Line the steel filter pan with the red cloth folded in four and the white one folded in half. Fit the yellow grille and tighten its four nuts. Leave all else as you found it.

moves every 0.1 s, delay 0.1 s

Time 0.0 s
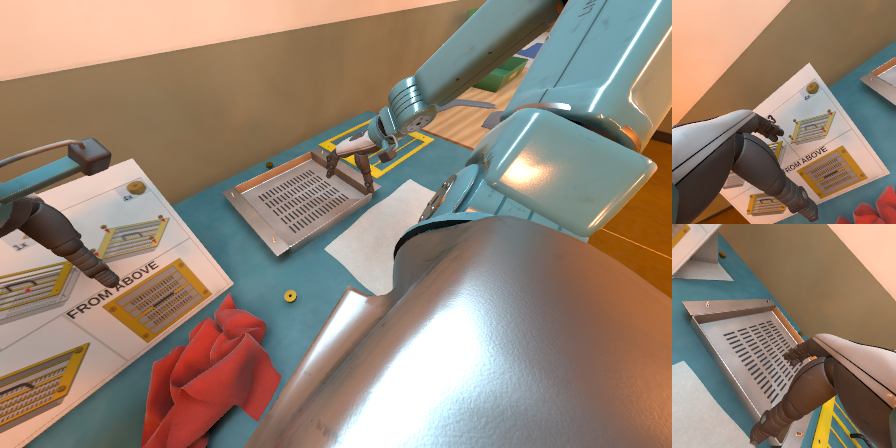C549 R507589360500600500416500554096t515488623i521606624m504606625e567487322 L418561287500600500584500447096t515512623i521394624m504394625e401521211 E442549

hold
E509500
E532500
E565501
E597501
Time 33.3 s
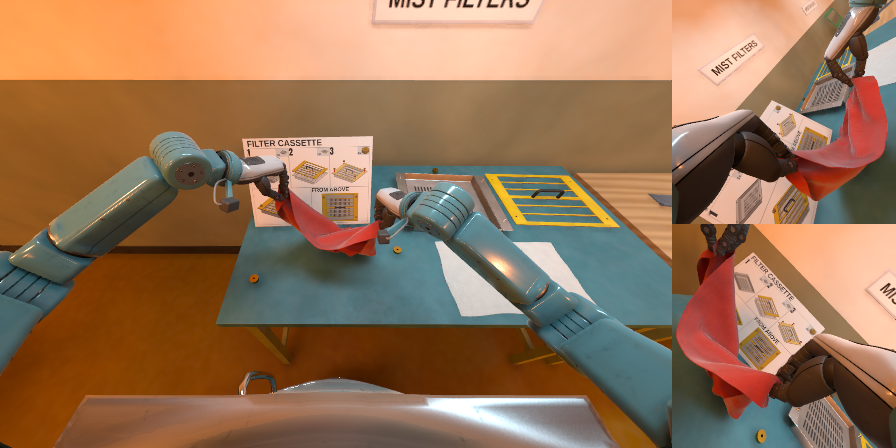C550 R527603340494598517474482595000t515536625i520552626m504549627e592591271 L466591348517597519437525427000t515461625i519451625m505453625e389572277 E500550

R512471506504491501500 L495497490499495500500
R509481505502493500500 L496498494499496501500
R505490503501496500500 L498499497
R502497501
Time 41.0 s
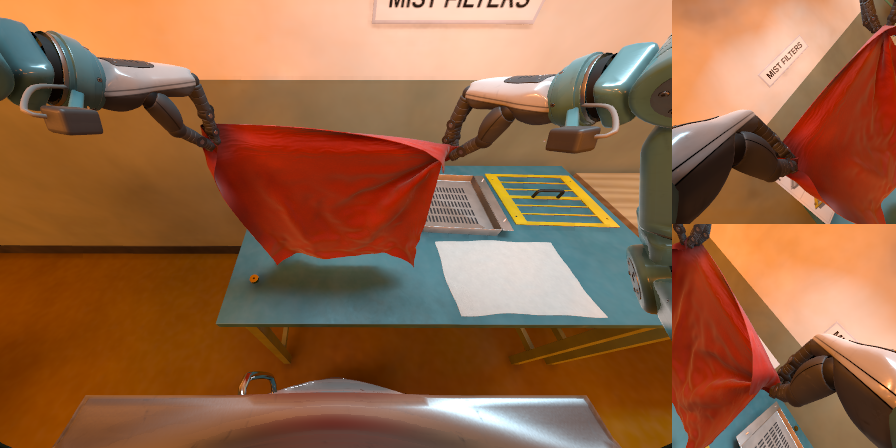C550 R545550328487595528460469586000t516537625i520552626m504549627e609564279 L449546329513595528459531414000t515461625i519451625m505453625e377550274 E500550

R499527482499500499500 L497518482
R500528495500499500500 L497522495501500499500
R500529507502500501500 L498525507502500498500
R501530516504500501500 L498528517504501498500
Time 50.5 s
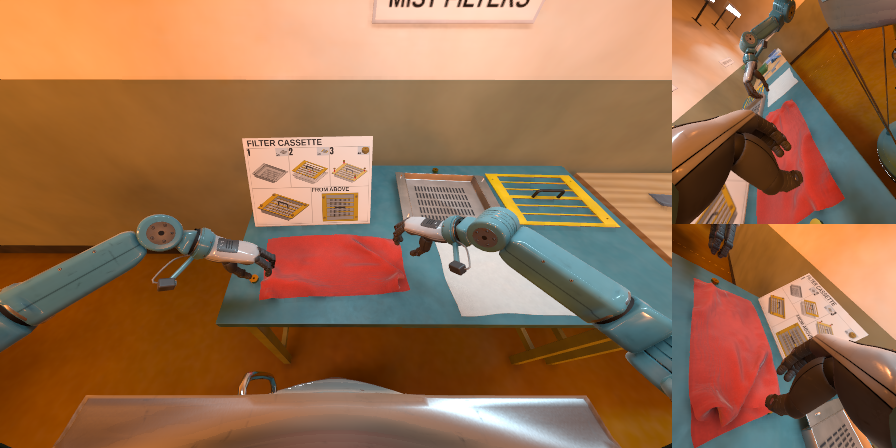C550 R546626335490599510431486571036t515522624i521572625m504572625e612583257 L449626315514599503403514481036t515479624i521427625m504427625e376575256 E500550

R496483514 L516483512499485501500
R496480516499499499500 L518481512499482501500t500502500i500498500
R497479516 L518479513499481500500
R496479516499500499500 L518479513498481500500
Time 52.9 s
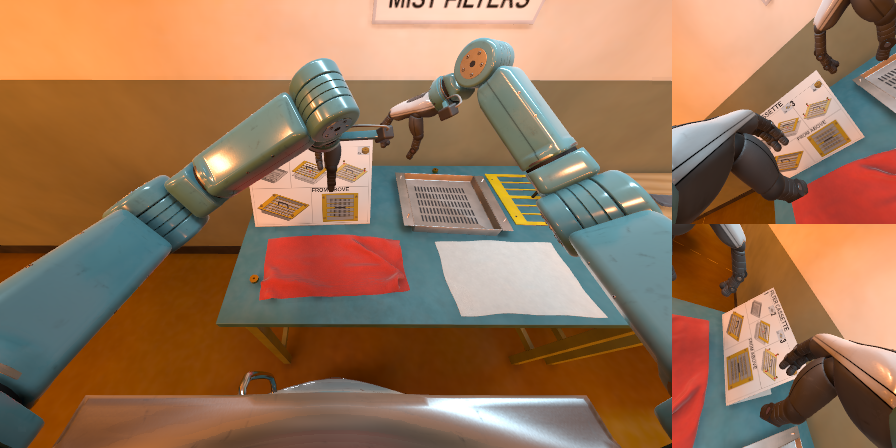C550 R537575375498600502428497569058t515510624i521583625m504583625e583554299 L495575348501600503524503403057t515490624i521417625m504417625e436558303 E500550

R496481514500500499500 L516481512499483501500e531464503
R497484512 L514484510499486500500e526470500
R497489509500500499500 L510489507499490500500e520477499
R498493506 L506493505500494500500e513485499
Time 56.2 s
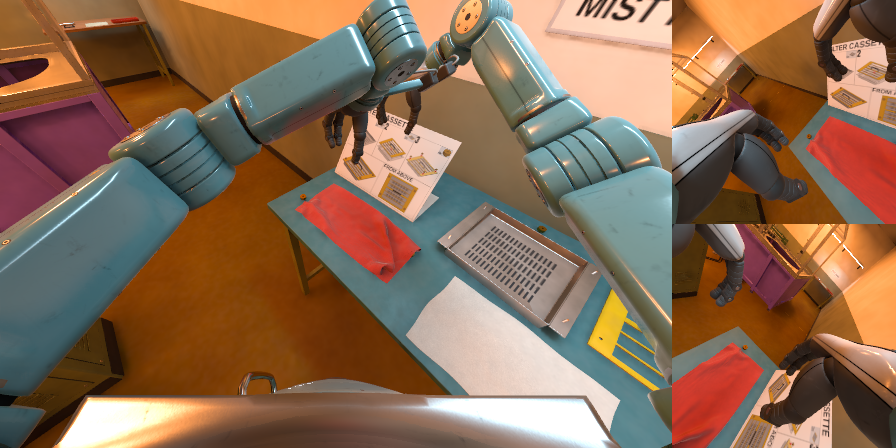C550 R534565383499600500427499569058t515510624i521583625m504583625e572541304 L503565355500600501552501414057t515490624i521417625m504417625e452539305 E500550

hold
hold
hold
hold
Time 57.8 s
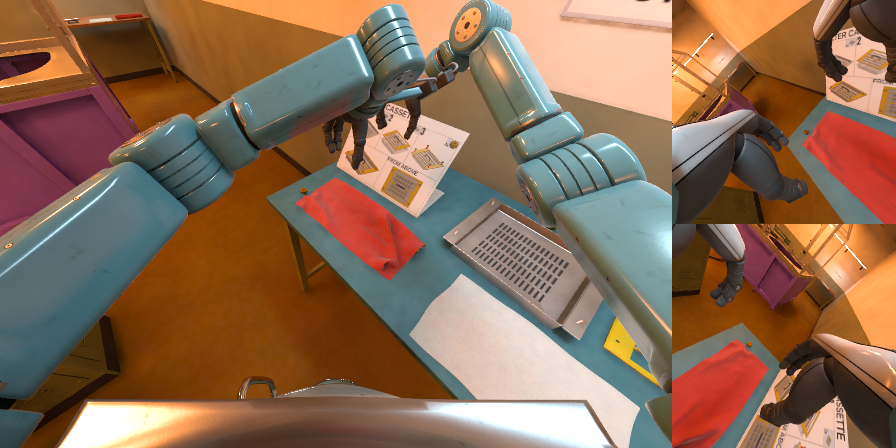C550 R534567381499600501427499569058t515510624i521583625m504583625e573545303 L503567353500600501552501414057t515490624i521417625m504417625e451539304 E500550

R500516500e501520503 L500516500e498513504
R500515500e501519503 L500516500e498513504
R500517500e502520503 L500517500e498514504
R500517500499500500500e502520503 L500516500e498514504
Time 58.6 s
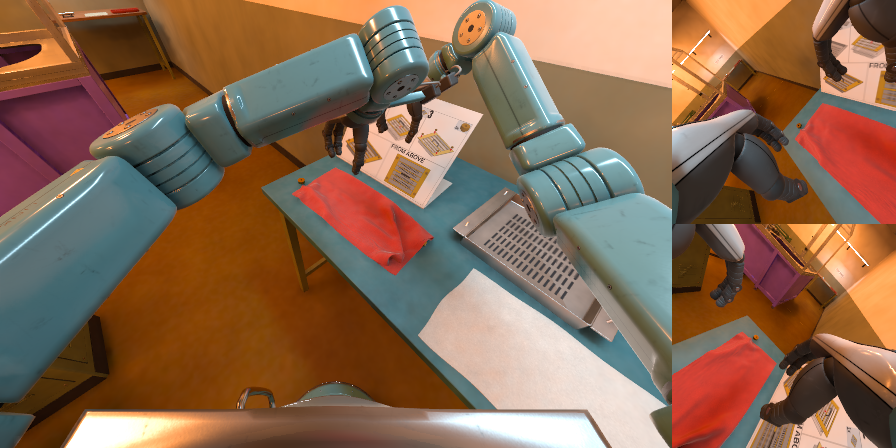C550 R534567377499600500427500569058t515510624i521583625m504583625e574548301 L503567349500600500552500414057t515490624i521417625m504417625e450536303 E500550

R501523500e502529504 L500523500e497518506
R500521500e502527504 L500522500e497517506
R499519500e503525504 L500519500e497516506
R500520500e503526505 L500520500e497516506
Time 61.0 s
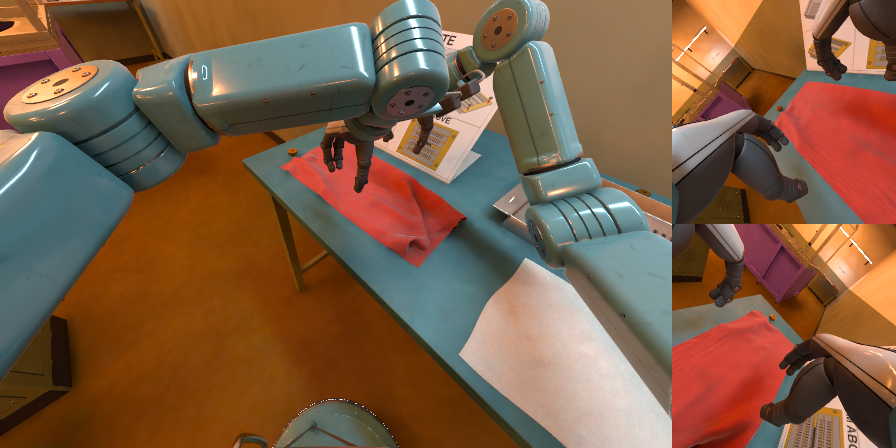C550 R534565361499600501428499569058t515510624i521583625m504583625e579558294 L503565333500600501552501414057t515490624i521417625m504417625e445526300 E500550

R499527519 L500527519e503499500
R499532522 L500531522500499500500e505506501
R499530522500499500500 L500529522e505512501
R499521516 L500522516e504512501
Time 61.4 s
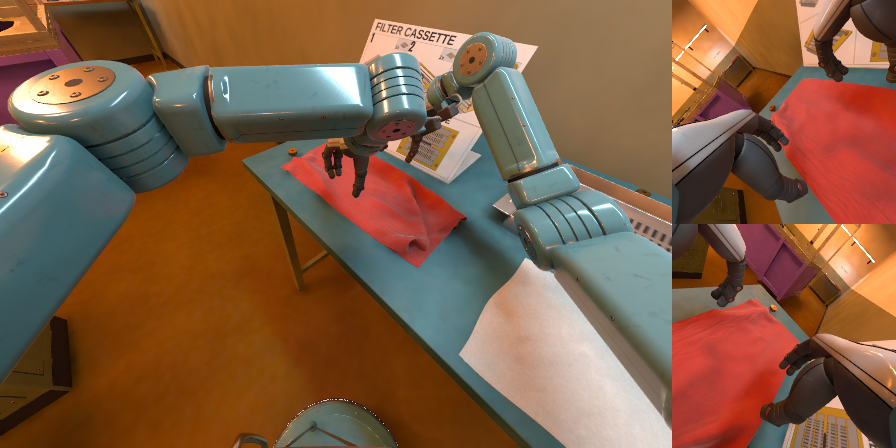C550 R534576369499600500427499568058t515510624i521583625m504583625e576560295 L503576341499600501553501415057t515490624i521417625m504417625e446527300 E500550

R500513509 L500514509
R500507504 L500507504
L500503501
hold
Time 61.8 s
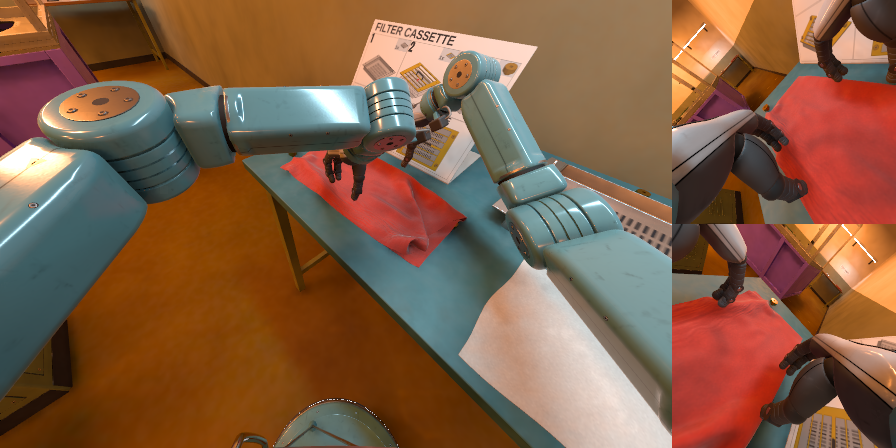C550 R534582373499600500426499568058t515510624i521583625m504583625e573560295 L503581345500600501553501415057t515490624i521417625m504417625e447530300 E500550

R500500500
L500500500500499500500
R500504500 L500503501
R500507500 L500507501
R500513500 L499514501
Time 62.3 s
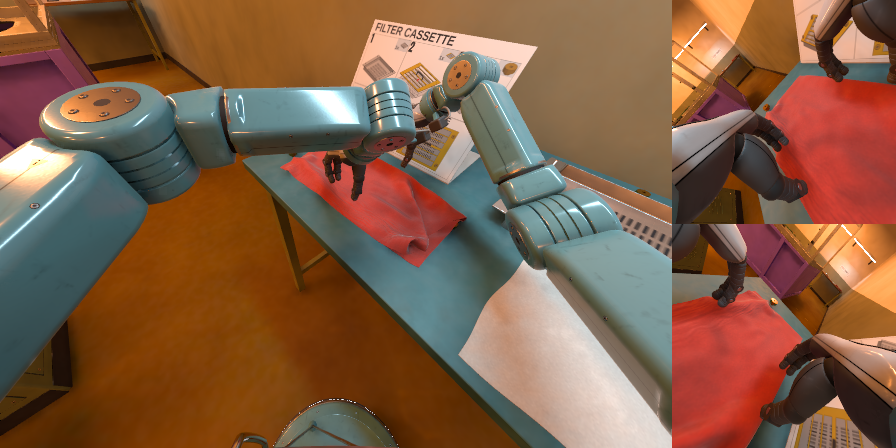C550 R534582373499600501426499568058t515510624i521583625m504583625e573560295 L503582345500600501554501416057t515490624i521417625m504417625e447531300 E500550

R500518500 L499518501
R500518500 L499518501
R500515500 L499514501
R500509500 L499509501
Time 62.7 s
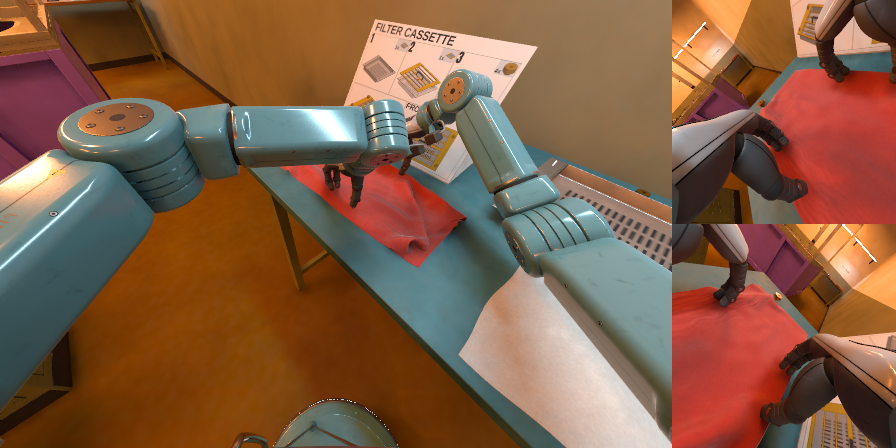C550 R534588373499600501426499568058t515510624i521583625m504583625e573563294 L503588345500600501554501416057t515490624i521417625m504417625e447535300 E500550

R500505500 L500505500
hold
hold
hold
hold
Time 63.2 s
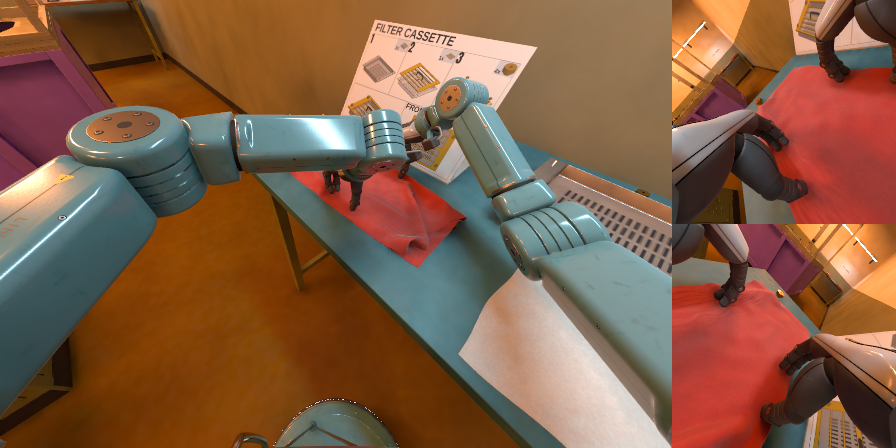C550 R534591373499600501426499568058t515510624i521583625m504583625e573564294 L503590346500600501554501416057t515490624i521417625m504417625e447536301 E500550

Lm500500501
Rt501502500 Lt501499501i500501500
Rt500506500i500495500m500495500 Lt500494500i500505500m500505500
Lt500495500
Rt500505500i500495500m500495500 Li500505500m500505500
Rt500504500i500495500m500495500 Lt500496500i500505500m500505500
Rt500504500i500495500m500495500 Lt500496500i500505500m500505500
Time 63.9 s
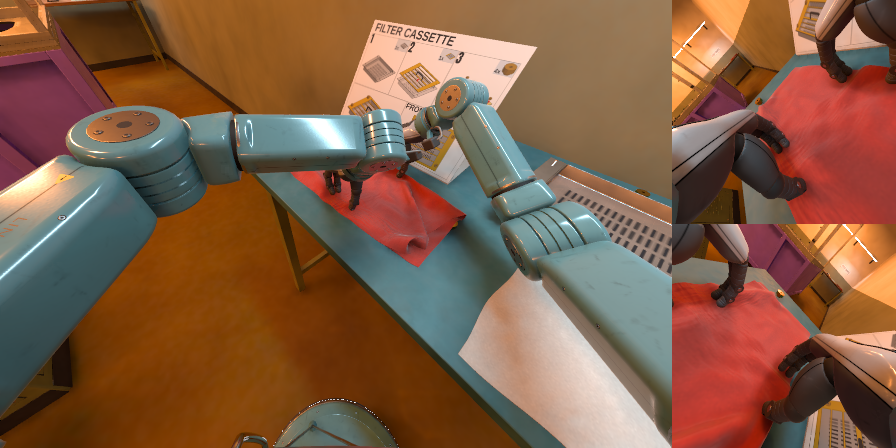C550 R534591373499600501426499568049t515514624i521578626m504578625e573564294 L503590346500600501554501416049t515487624i521422625m504421625e447536301 E500550

Rt500504500i500495500m500495500 Lt500496500i500505500m500505500
Rt500504500i500495500m500495500 Lt501495500i500505500m500505500
Rt500505500i500494500m500495500 Li500505500m500505500
R500503501i500494500m500495500 Lt500495500i500505500m500505500
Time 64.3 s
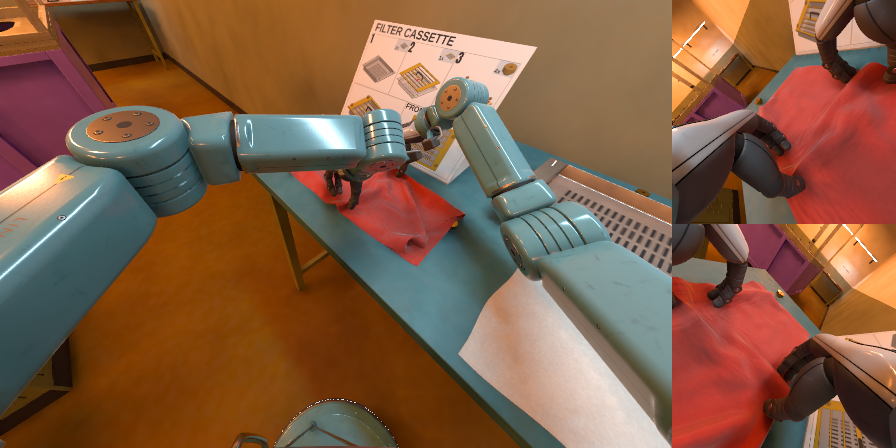C550 R534591373499600501426499568040t515517624i521572626m504572625e573564294 L503590346500600501554501416040t515484624i521428625m504427625e447536301 E500550

Rt501505500i500494500m500495500 Lt500495500i500505500m500505500
Rt500505500i500494500m500495500 Lt500495500i500505500m500505500
Rt500505500i500494500m500495500 Lt500495500i500505500m500505500
Rt500505500i500494500m500495500 Lt500495500i500506500m500505500
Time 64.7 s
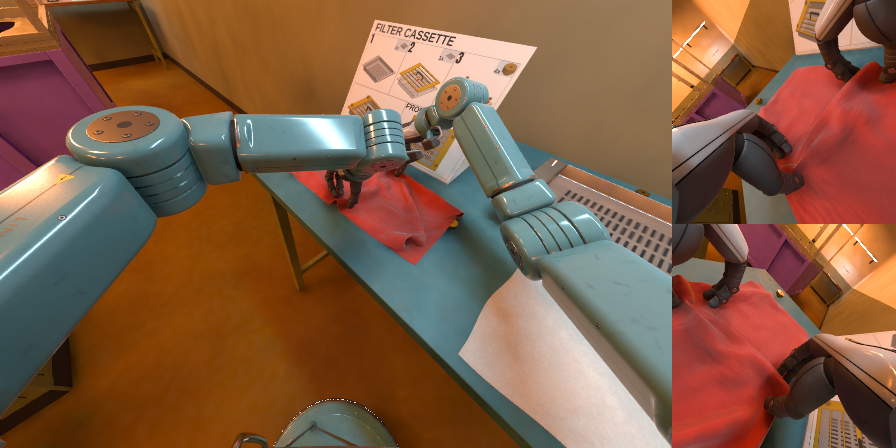C550 R534591373499600501426499568030t515521625i521565626m504566625e573564294 L503590346500600501554501416031t515480624i521434626m504433625e447536301 E500550

Rt500506500i500494500m500495500 Lt500494500i500506500m500505500
Rt500506500i500493500m500495500 Lt500494500i500506500m500505500
Rt500506500i500493500m500495500 Lt501494500i500507500m500505500
Rt500507500i500492499m500495500 Lt501493500i500507500m500505500
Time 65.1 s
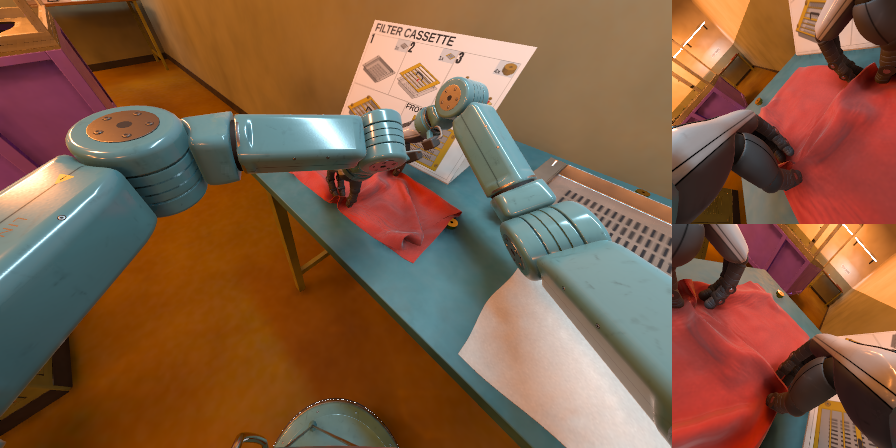C550 R534590373499600501426499568018t515526625i521559626m504560625e573564294 L503590346500600501554501416020t515475625i521440626m504439625e447536301 E500550

Rt500507500i500492499m500495500 Lt500493500i500508499m500505500
Rt500507500i500492499m500495500 Lt500493500i500509499m500505500
Rt500508499i500493498m500494499 Lt500493499i500508498m500505499
Rt500504499m500494499 Lt500492499i500506498m500506499
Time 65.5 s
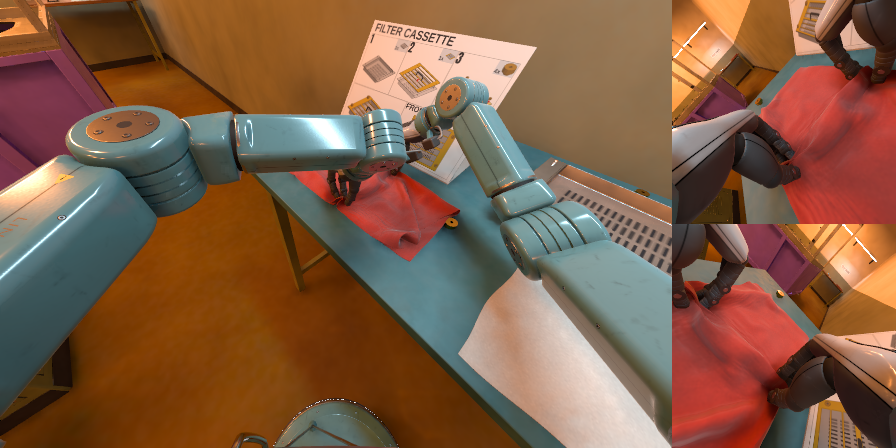C550 R534590373499600501426499568007t515530625i522551626m504554626e573564294 L503590346500600501554501416007t515469625i521448626m504445626e447536301 E500550

Rm500494500 L499503501t500492499m500505500
Rm500495500 Lt500497499m500505500
Rt501513497i499496498m500499498 Lm500505500
Rt502520494i498492496m500498497 Lt501489497i499504498m500503498
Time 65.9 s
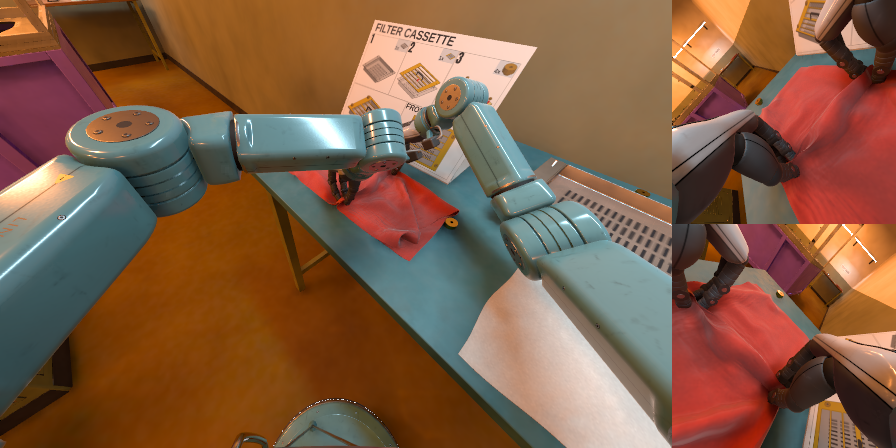C550 R534590373499600501426499568003t514530625i521546624m504549626e573564294 L503590346500600501554501416003t515468625i522450625m504450626e447536301 E500550

Rt503525492i498489495m501496497 Lt502481495i498508497m500504497
Lt503476492i498511495m500505496
hold
Lm501506497
Li499512495
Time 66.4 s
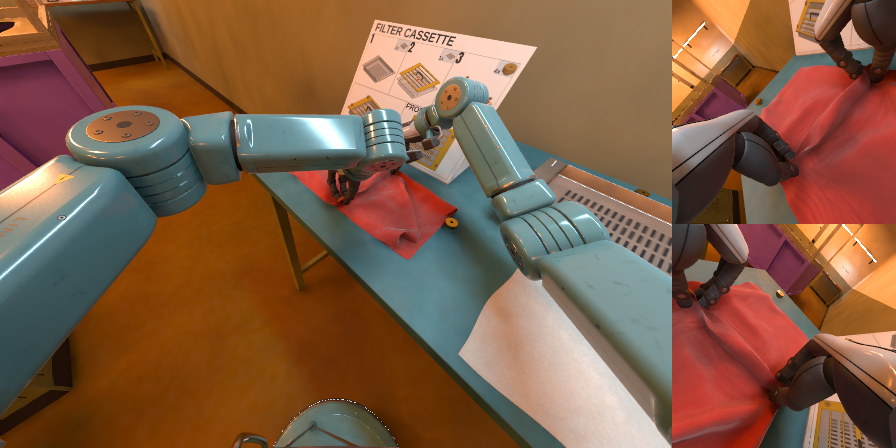C550 R534590373499600501426499568000t514532625i522546624m505549625e573564294 L503590346500600501554501416001t514466625i521450625m504449625e447536301 E500550

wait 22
R501502500 L500501500
R501499500 L500498500
R501493500 L500492500
R500486500 L499485500
R500479500 L499479500e499485499
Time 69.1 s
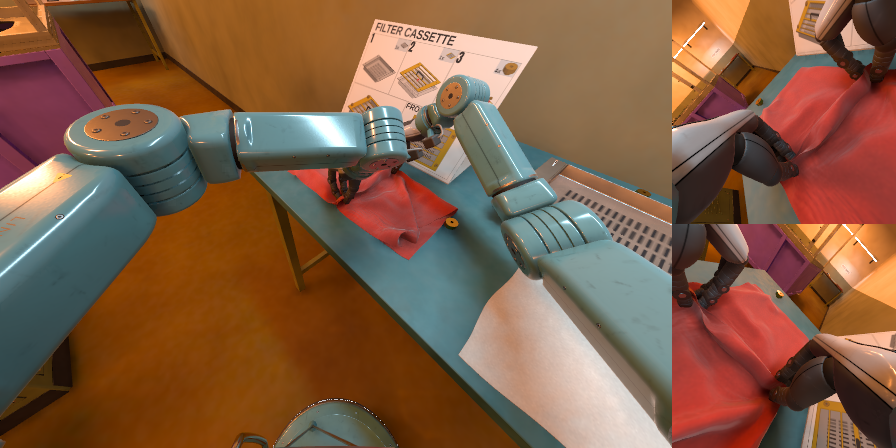C550 R534589373499600500426499568000t514533625i522546624m505549625e573564294 L503589346500600501554501416001t514466625i521450625m504449625e447535300 E500550

R500475500 L500476500
R500475500 L501475500
R500478500 L500478500
R500483500 L500484500
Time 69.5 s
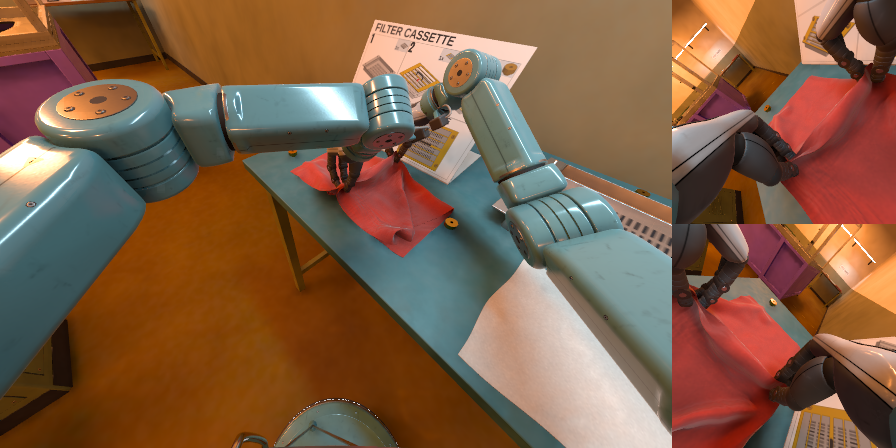C550 R534580373499600501426499568000t514533625i522546624m505549625e573559296 L503579346500600501554501416001t514466625i521450625m504449626e447529300 E500550

R500489500 L500489500
R500494501 L500494500
hold
R500500500
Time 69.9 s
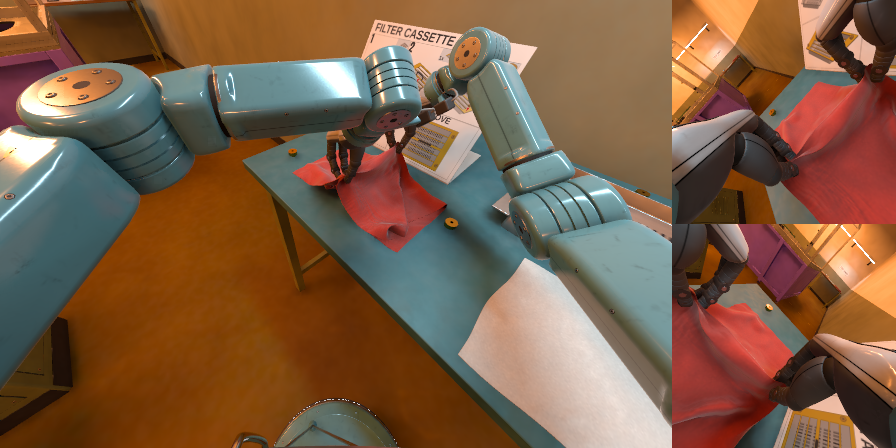C550 R534574373499600501426499568000t514533625i522546624m505549625e573555297 L503574346500600501554501416001t514466625i521450625m504449626e447527300 E500550

hold
hold
R500498500 L500497500
R500493500 L500493500
R500484500 L500484500
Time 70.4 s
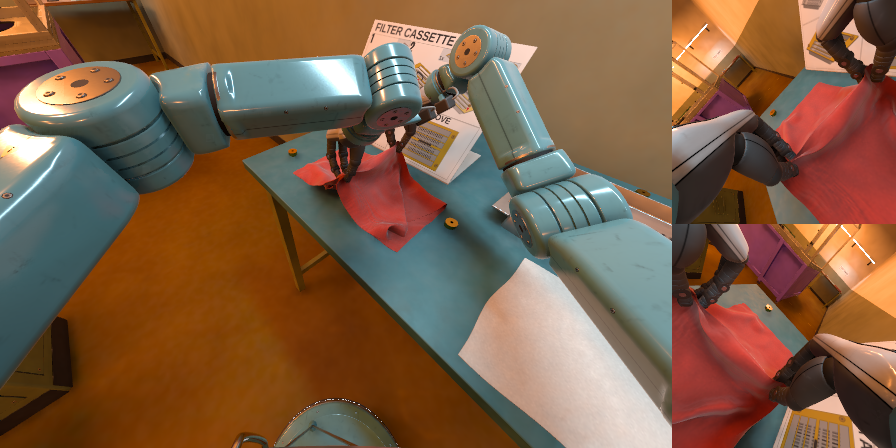C550 R534573373499600501426499568000t514533625i522546624m505549625e573555297 L503573346500600501554501416001t514466625i521450625m504449626e447527300 E500550

R500475500 L500475499
R500467500 L500467499e503476495
R500461500 L500462500e504469492
R500458500 L500458500e506470491
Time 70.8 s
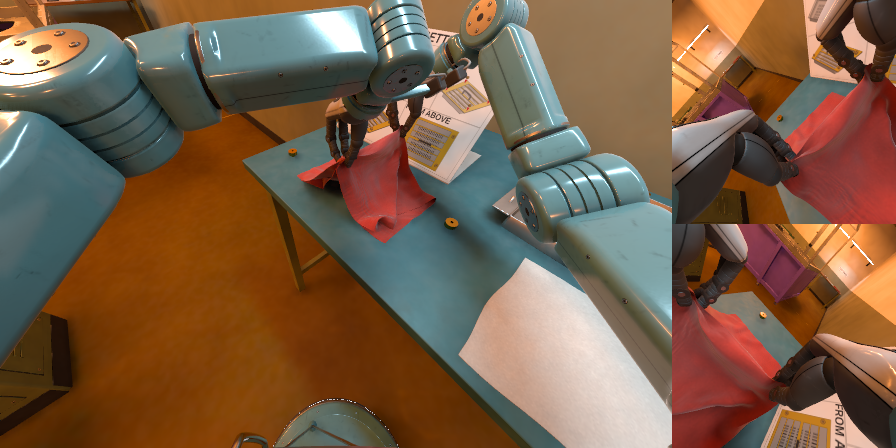C550 R534562373499600501426499568000t514533625i522546624m505549625e572549298 L503561345500600501554501416001t514466625i521450625m504449626e448520298 E500550

R499457500 L500457500e505474491
R500458499 L499458499500501500500e506473489
R500460498 L499460499e505475488
R499464494501502500500 L497464497502503500500e498478490
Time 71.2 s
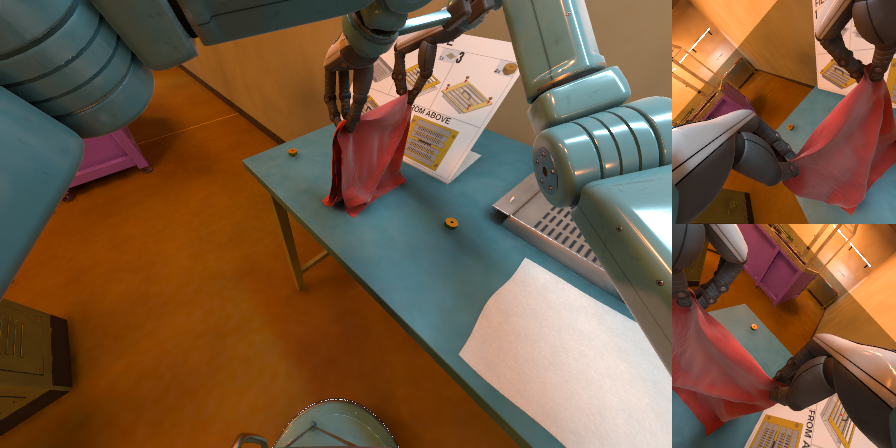C550 R534543373499600500426499568000t514533625i522546624m505549625e568534300 L503543345500600501553501415001t514466625i521450625m504449626e450508294 E500550

R497467489503504501500 L493468494503507500500e488481493
R496475482504507502500e514507499 L489475492504511501500e476487496
R495482478505509503500e523515498 L486481491505514501500
R493486473505509503500 L484485488506515501500
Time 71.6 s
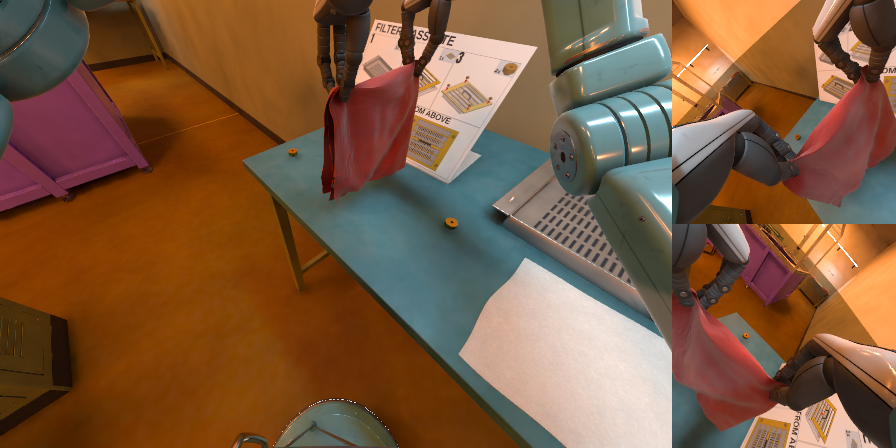C550 R533531367497600505432494573000t514533625i522546624m505549625e570529299 L499531343499600506542506410001t514466625i521450625m504449626e445500291 E500550

R492487470505509504500 L483486486507516500500
R492487470505509504500 L482487487507516500500
R493488471505510504500 L483488487506517501500
R493490471505510504500e511506497 L484490487506517501500
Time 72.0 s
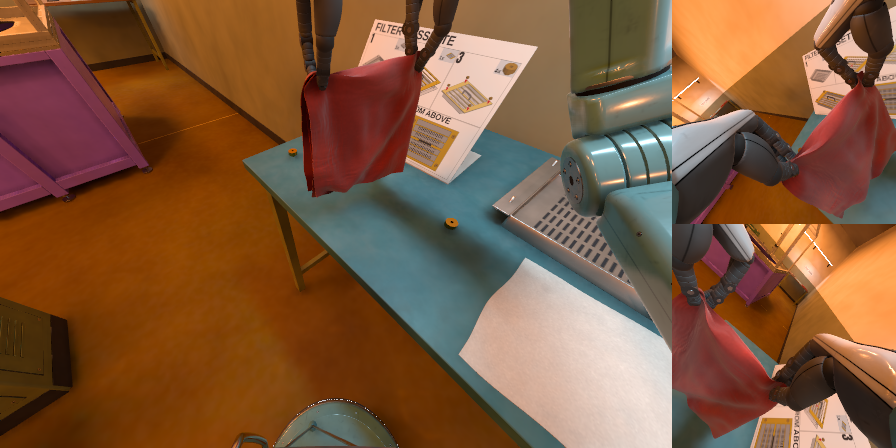C550 R529525355494599514443485581000t514533625i522546624m505549625e577537298 L492525338501599517520516403001t515466625i521450625m504449626e429498289 E500550

R491493471505510504500e517500495 L484493487507516501500
R490496471505510503500e521494493 L484497488507516501500
R490498470505510503500e520491493 L485499488506517501500
R490500470505509504500e517490493 L485500488506517500500
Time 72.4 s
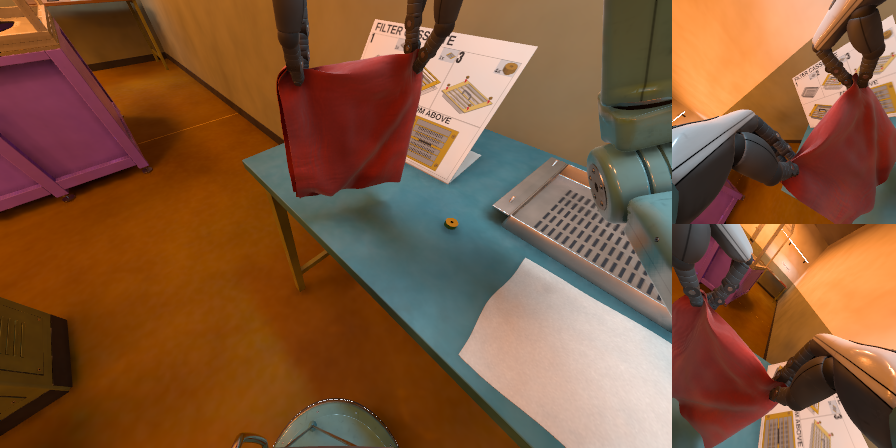C550 R525522343492597524457475587000t514533625i522546624m505549625e584537296 L485522333505596526495527404001t515466625i521450625m504449626e413500286 E500550

R490500470505509504500e515485493 L485501489506516500500e467518492
R490500472505509503500e513482493 L486500490506515501500
R491500475504508503500e507482495 L488500491505514501500
R493500481503506503500e504485496 L491500493504511500500
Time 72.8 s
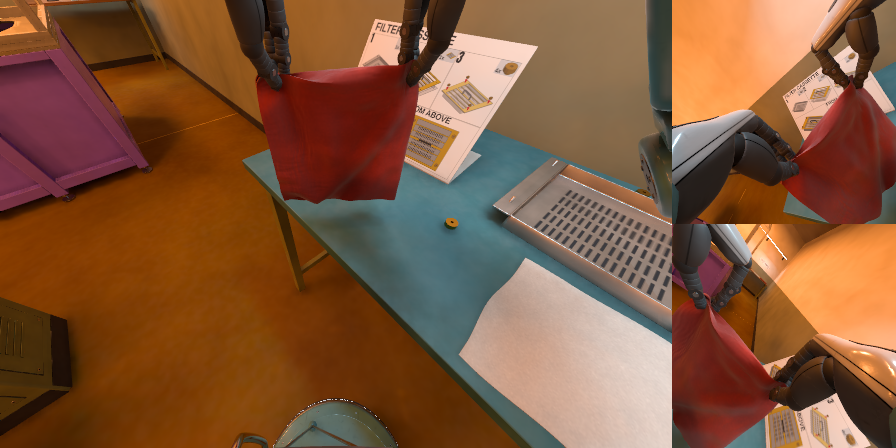C550 R521522331491594533471465589000t514533625i522546624m505549625e590531293 L480522328511594533473535410001t515466625i521449625m504449626e399506282 E500550

R496501488502504502500e502489497 L494501495502507500500
R498500494e501493498 L497501498501503500500
hold
R500500500499500500500
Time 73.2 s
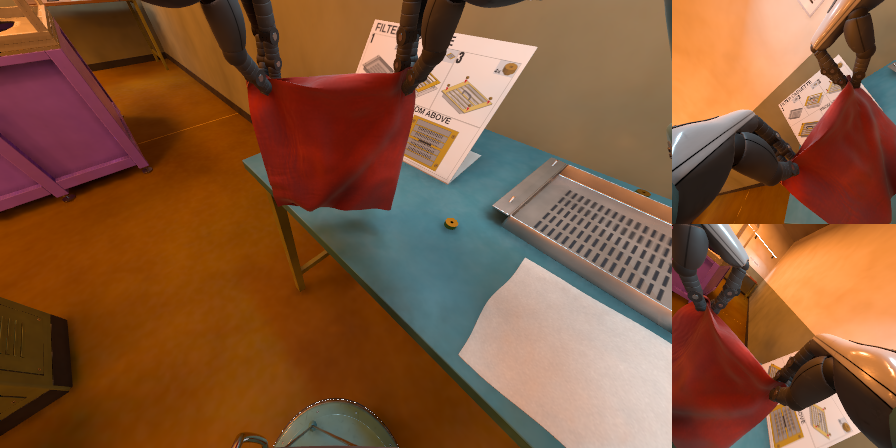C550 R519522326490593537476462589000t514533625i522546624m505549625e592526292 L477522327514592535465538414001t515466625i521449625m504449626e392510279 E500550

hold
hold
L500499500
hold
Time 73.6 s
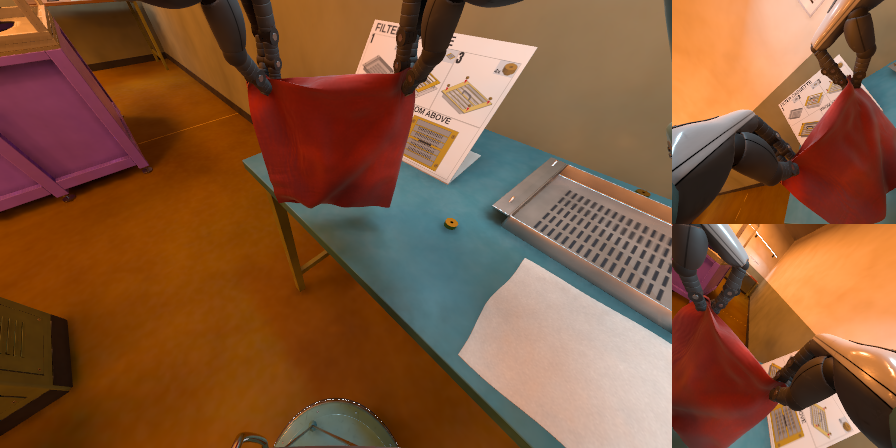C550 R519523327490593536476463590000t514533625i522546624m505549625e591526292 L477523327514593535465538414001t515466625i521449625m504449626e392510279 E500550

hold
B501500496
B502500489
B503500479
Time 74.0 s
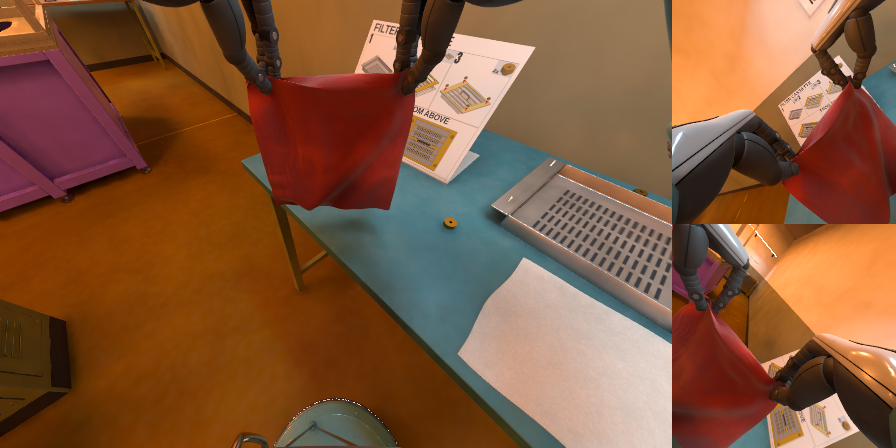C550 R519523327490593536476463590000t514533625i522546624m505549625e591526292 L477522327514592535465538414001t515466625i521449625m504449626e392510279 E500550

B505500468
B507500459
B508500451
B509500443
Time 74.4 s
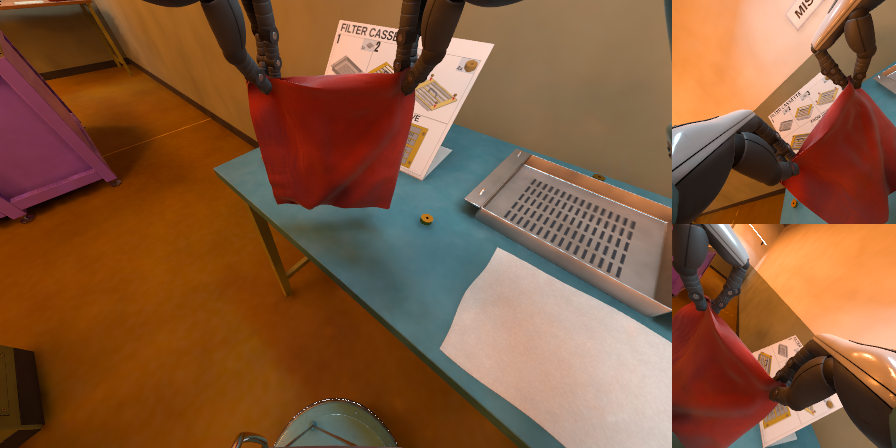C550 R519523327490593536476463590000t514533625i522546624m505549625e590526293 L477522327514593535465538414001t515466625i521449625m504449626e391510277 E500550

B511500436
B512500431
B512500427
B512499424
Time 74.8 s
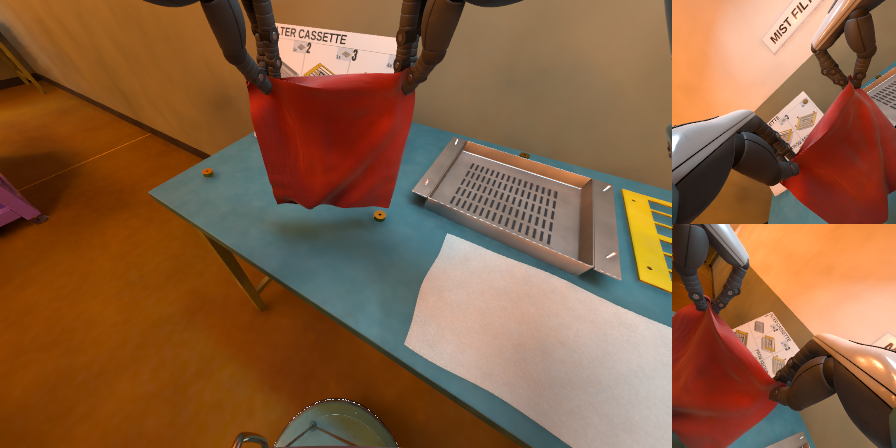C550 R519523327490593536476463590000t514533625i522546624m505549625e589526293 L477522327514593535465538414001t516466625i521449625m504449626e390510275 E500550

B512499422
B512499422
B513500424
B512500427
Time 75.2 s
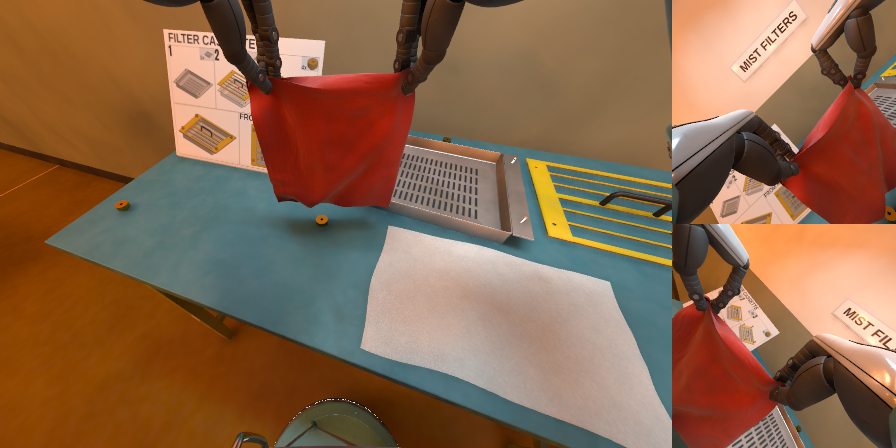C550 R519523327490593536476463590000t514533625i522546624m505549625e589526294 L477522327514593535465538414001t516465625i521449625m504449626e390510275 E500550

B511500430
B511499435
B510499442
B508500449
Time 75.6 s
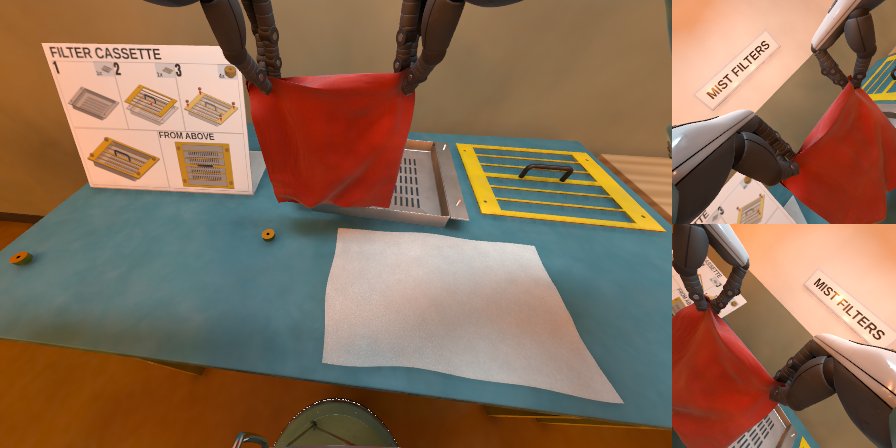C550 R519523327490593536476463590000t514533625i522546624m505549625e589526293 L477522327514593535465538414001t516465625i521449626m504449626e390510276 E500550

B507500457
B505500466
B504500476
B502500486
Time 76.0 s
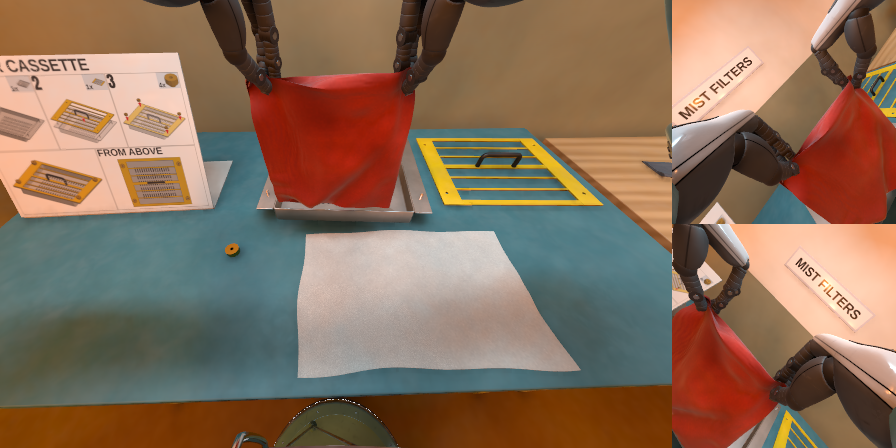C550 R519523327490593536476463590000t514533625i522546624m505549625e591526292 L477522327514593535465538414001t516465625i521449626m504449625e391510278 E500550

hold
hold
hold
hold
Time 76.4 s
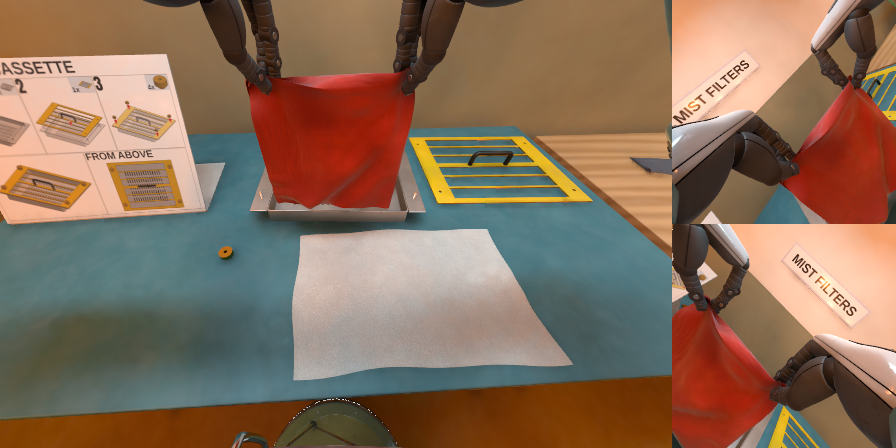C550 R519523327490593536476463590000t514533625i522546624m505549625e592526292 L477522327514592535465538414001t516465625i521449626m504449625e392510279 E500550

hold
hold
hold
hold
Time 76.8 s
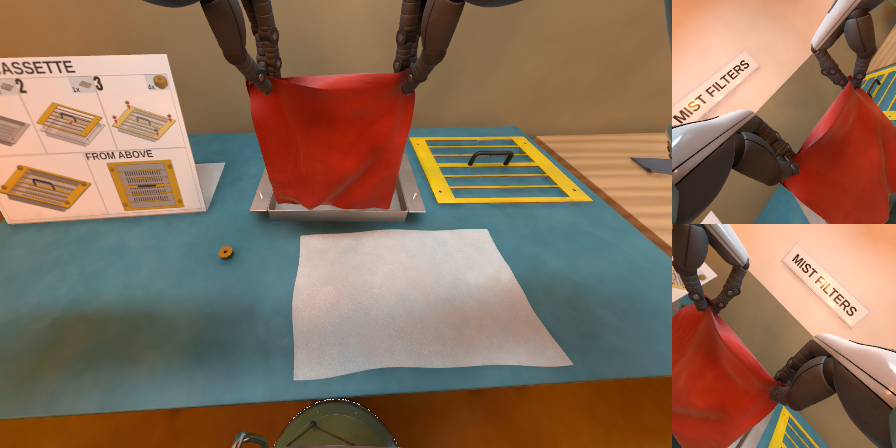C550 R519523327490593536476463590000t514533625i522546624m505549625e591526292 L477522327514593535465538414001t516465625i521449626m504449625e392510279 E500550

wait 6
R500505499 L500505499
R501511498e507500496 L501511498
R501521497e512503494 L501521498
R502529496500501500500e512510495 L501530498500501500500
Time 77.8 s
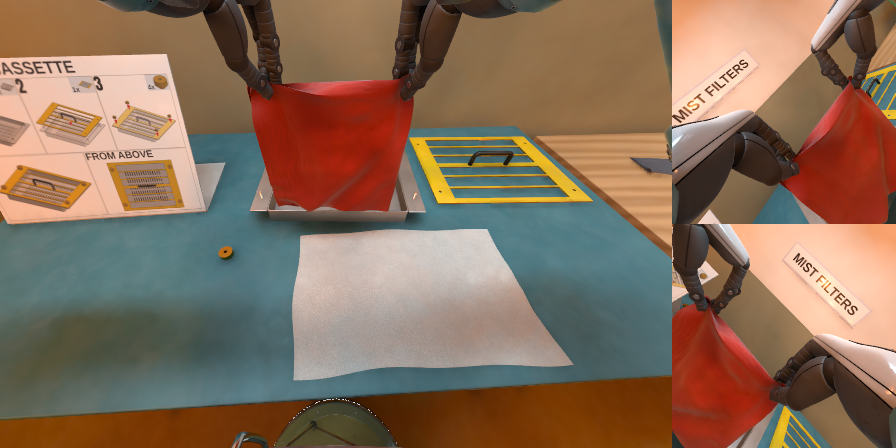C550 R519525326490593536476463590000t514533625i522546624m505549625e593527291 L478525326514592535465538414001t516465625i521449626m504449625e392511279 E500550

R502534501500501500500e510518497 L501535502
R502534507 L501535507499501500500
R502530516 L502530517
R501525524 L501524525
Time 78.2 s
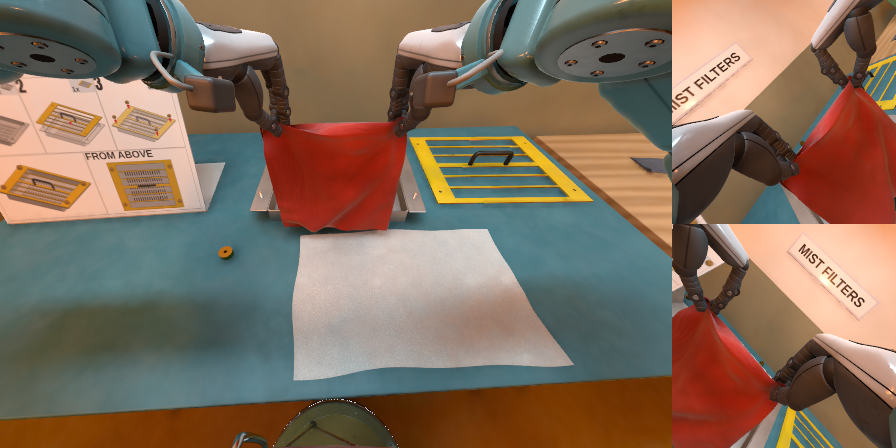C550 R520538327491593536477463590000t514533625i522546624m505549625e597533289 L478538327515593535464538415001t516465625i521449626m504449625e390518281 E500550

R500521531 L500521530
R500519534 L500520533e506511507
R501520533e496518501 L501520534
R501521532e496518501 L501521533
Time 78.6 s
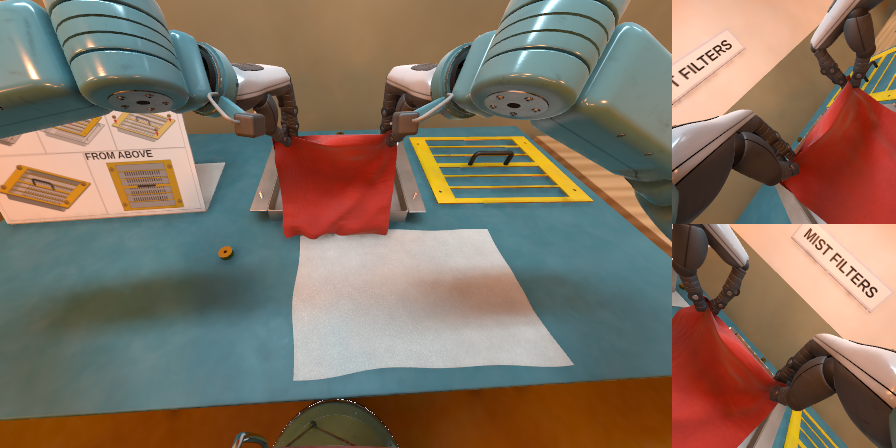C550 R520548339491593536477463590000t514533625i522546624m505549625e598540289 L478548339515593534464537414001t516465625i521449626m504449625e392524284 E500550

R500523532e496515501 L500523532
R500523531e496513501 L500524530
R501525530e495513501 L500524530
R500525530e494512501 L500525530
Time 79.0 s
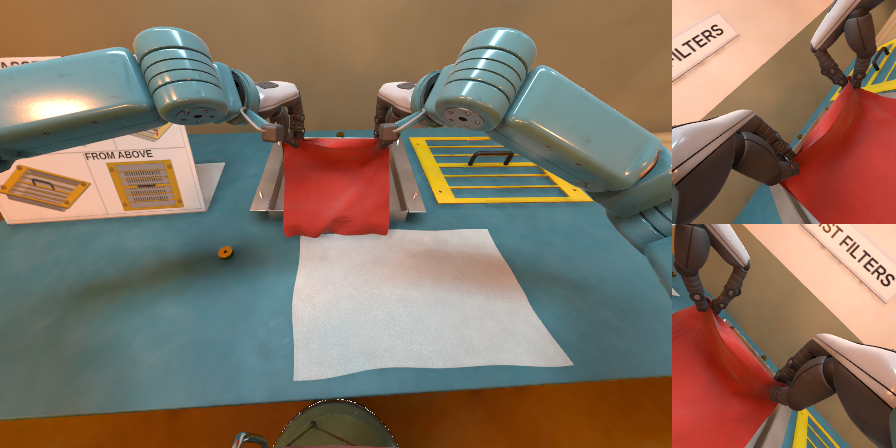C550 R521557352491593536477463590000t513534625i522546624m505549625e596547290 L479557353515593534464537414001t516465625i521449626m504449625e395529287 E500550

R500526530e492511502 L500525530
R500525529 L500526529
R501526529 L500526529
R501525529 L500525528
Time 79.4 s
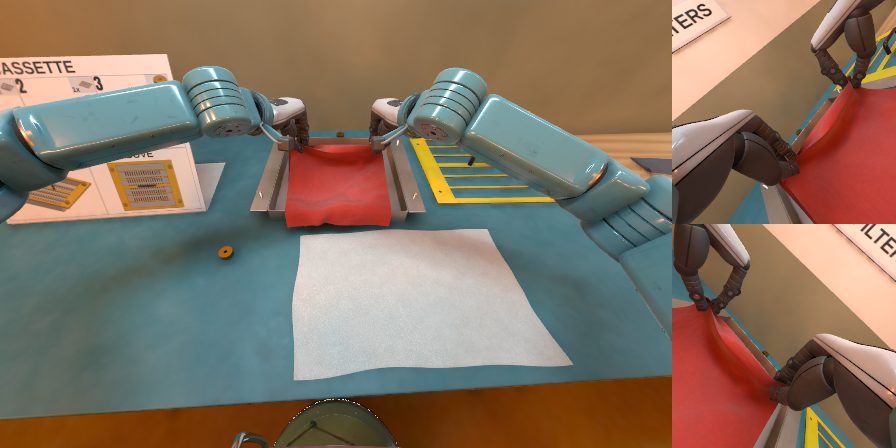C550 R521569365491593536477463590000t513534625i522546624m505549625e592552291 L479569366515593534464537414001t516465625i521449626m504449625e400535291 E500550

R500524527 L500524527
R500522525 L500522525
R500520522 L500520523
R501518520501501500500 L500518520
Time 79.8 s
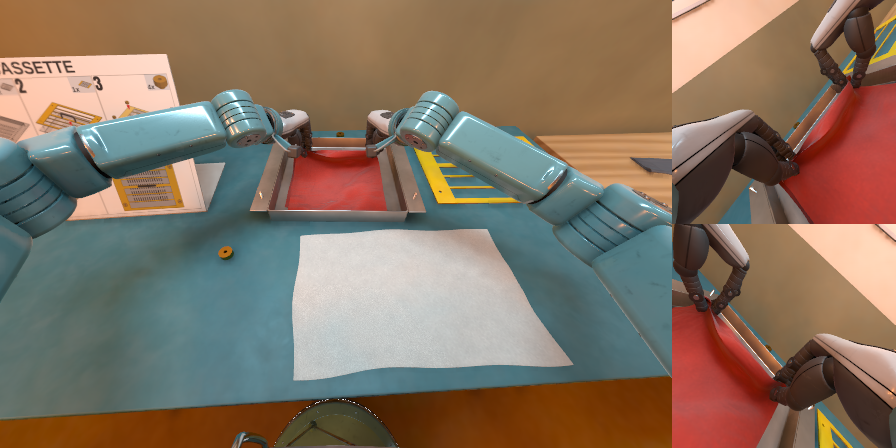C550 R521579377491593536477463590000t513534625i522546624m505549625e587556292 L479579378515593534464537414001t516465625i521449626m504449625e406541294 E500550

R500515518 L500515518e514504505
R500512515 L500513515
R501509510 L500508510
R500507506 L500506506
